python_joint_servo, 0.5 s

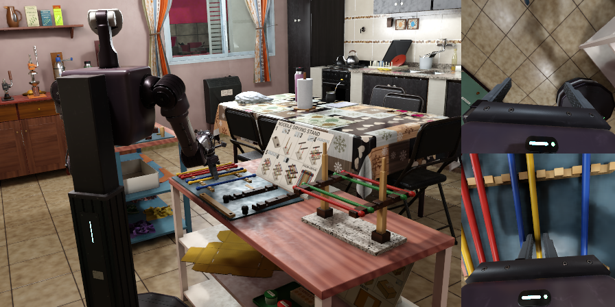R joints 21 5 -19 72 -8 -84 66, 573 -161 26, 15 -13 -98, -66 -75 0, 21. L joints -2 -3 39 104 -5 -92 -35, 386 463 65, 13 8 -99, 0 -100 -8, 110. Torso joints 743. Base. Camera -1305 -993 725, 89 35 -27, 35 -93 -5
right.servo_j([0.370, 0.079, -0.330, 1.249, -0.146, -1.468, 1.158])
right.gripper.move(0.021)
left.servo_j([-0.029, -0.047, 0.682, 1.818, -0.082, -1.612, -0.603])
left.gripper.move(0.110)
torso.move(0.743)
base.move(0.000, 0.000, 0.000)

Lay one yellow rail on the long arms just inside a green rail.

right.servo_j([0.371, 0.079, -0.330, 1.249, -0.146, -1.469, 1.158])
right.gripper.move(0.000)
